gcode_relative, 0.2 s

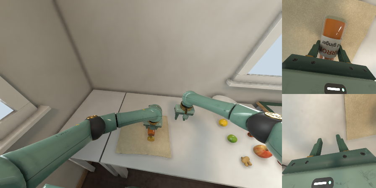R 559 -214 75, 0 0 -100, 0 100 0, 46. L 476 -16 48, 15 1 -99, 1 -100 -1, 53. Base. Head 8 42. Camera 138 11 659, 74 10 -67, 14 -99 0

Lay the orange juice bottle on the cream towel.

T1 G91 G1 X0.1 Y0.3 Z-1.2 A-0.1 B0.4 C0.1 S45.7
T2 G91 G1 X-0.6 Y-3.5 Z-7.8 A-0.3 B0.5 C1.0 S43.3
